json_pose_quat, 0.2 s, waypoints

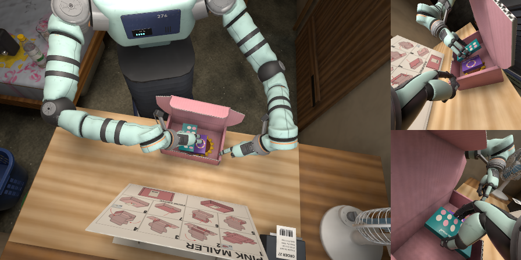R 477 56 819, -37 13 -92, 34 94 0, 49, tips 13 9 105, 18 70 105, 4 71 105. L 571 207 831, -13 4 -99, -11 99 5, 0, tips 28 -66 80, 24 -93 102, 5 -34 54. Base. Camera 770 -19 1600, -37 13 -92, 21 98 5
{"right": {"position": [0.477, 0.056, 0.819], "rotation": [0.198, -0.171, -0.965, -0.034], "gripper": 0.049, "thumb": [0.013, 0.009, 0.105], "index": [0.018, 0.070, 0.105], "middle": [0.004, 0.071, 0.105]}, "left": {"position": [0.571, 0.207, 0.831], "rotation": [0.065, 0.054, -0.996, -0.023], "gripper": 0.000, "thumb": [0.028, -0.066, 0.080], "index": [0.024, -0.093, 0.102], "middle": [0.005, -0.034, 0.054]}, "base": [0.000, 0.000, 0.000]}

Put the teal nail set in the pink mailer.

{"right": {"position": [0.486, 0.077, 0.812], "rotation": [0.183, -0.171, -0.968, -0.032], "gripper": 0.035, "thumb": [0.015, 0.026, 0.103], "index": [0.017, 0.057, 0.104], "middle": [0.004, 0.067, 0.105]}, "left": {"position": [0.571, 0.208, 0.827], "rotation": [0.064, 0.055, -0.996, -0.031], "index": [0.023, -0.089, 0.103]}}
